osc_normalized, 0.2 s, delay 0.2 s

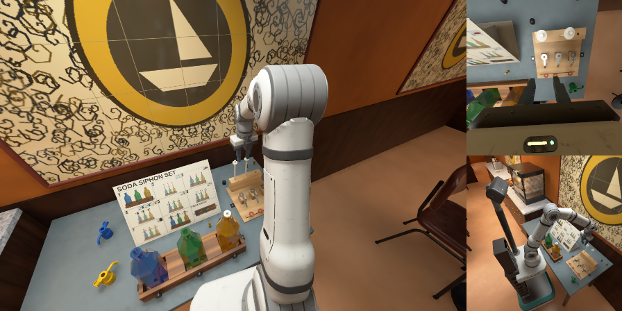R 557 -82 1063, 0 0 -100, 16 -99 0, 34. Base. Camera 5 126 1578, 73 -21 -65, -28 -96 0

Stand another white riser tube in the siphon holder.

[0.191, -0.117, -0.060, 0.000, 0.000, 0.000, 0.39, 0.000, 0.000, 0.000]
